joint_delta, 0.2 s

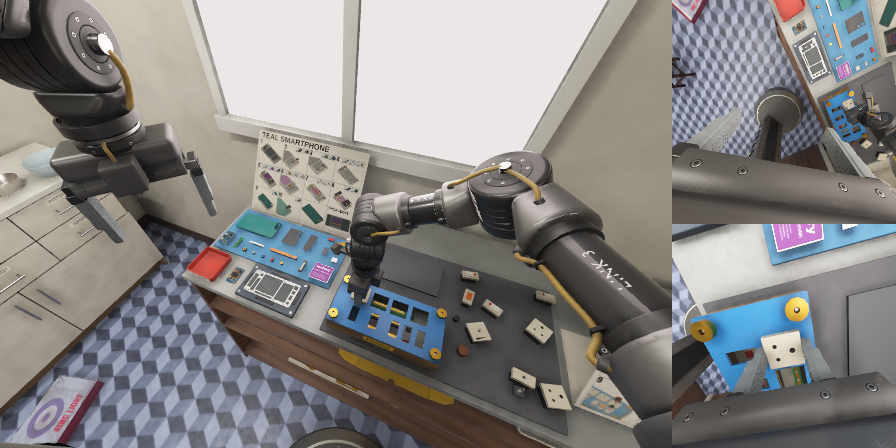R joints 86 0 -121 81 -59 0 -78, 505 -43 870, 0 0 -100, 94 -33 0, 46. L joints 146 39 -115 131 -71 40 -152, 380 259 1267, 0 0 -100, 48 -88 0, 110. Torso joints 838. Base. Camera 130 5 1534, 69 4 -72, 6 -100 0

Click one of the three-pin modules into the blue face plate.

R494497496489504500495492 L498500498497499499496500 B500500500
